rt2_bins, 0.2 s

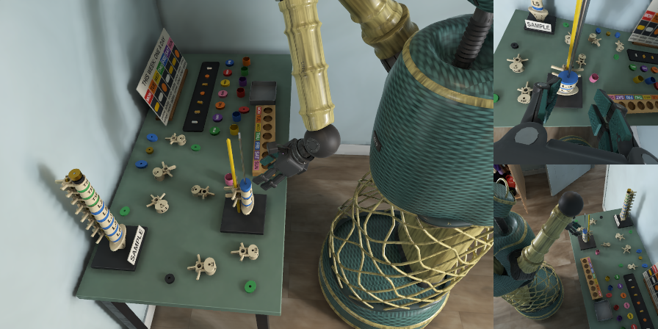R 518 32 214, 58 -25 -77, -39 -92 0, 60. Base. Camera 567 698 1063, 0 -64 -77, -99 8 -7

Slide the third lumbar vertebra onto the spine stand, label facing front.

0 124 103 141 129 128 102 119 128 128 128
